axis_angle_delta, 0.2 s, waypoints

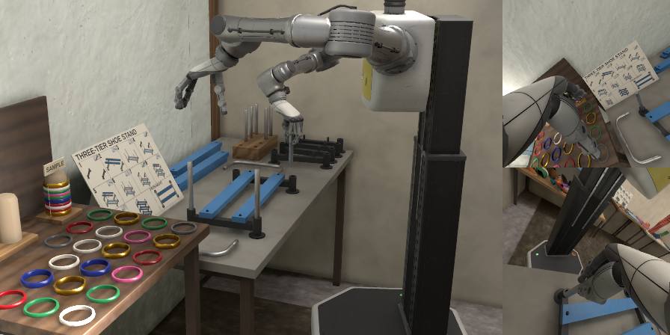R 354 -232 190, 2 1 -100, -72 70 -1, 6, tips 16 38 134, 26 57 135, 7 62 135, -11 47 60. L 595 321 434, 7 -2 -100, -97 25 -7, 104, tips 9 10 133, 25 -112 135, 6 -113 135, -11 -113 131. Base. Camera 355 2009 809, 6 -95 -31, -100 -7 0

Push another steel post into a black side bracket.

right position: -0.8 1.4 -1.4; rotation: 0.13 0.04 0.99 3.2; gripper: 0.0; thumb: -0.3 1.5 -0.5; index: -0.1 -0.3 -0.1; middle: -0.1 -1.0 -0.5; ring: 0.0 0.0 0.0
left position: 0.0 0.0 0.0
